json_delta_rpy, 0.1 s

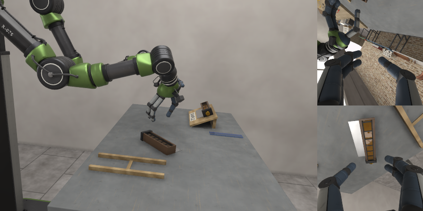R 692 -67 134, -21 19 -96, -71 -71 2, 67, tips 0 -42 146, 12 41 146, -12 41 147. L 743 100 238, 55 -80 -25, 70 60 -39, 38, tips 0 28 146, 12 -27 147, -12 -27 146. Base. Camera 753 -922 408, -8 96 -27, 99 10 7

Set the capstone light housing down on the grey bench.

{"right": {"position": {"x": 0.0, "y": 0.0, "z": 1.0}}, "left": {"grip": 0.31}}
